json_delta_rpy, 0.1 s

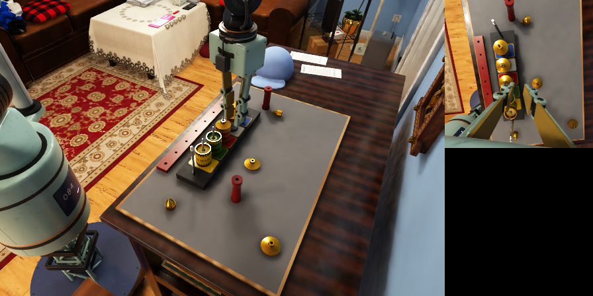R 660 114 166, 0 0 -100, 72 -70 0, 28. Camera 622 -562 707, 0 70 -71, 100 0 0

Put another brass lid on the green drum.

{"arm": {"position": {"x": 13.3, "y": -13.5, "z": -13.1}}}
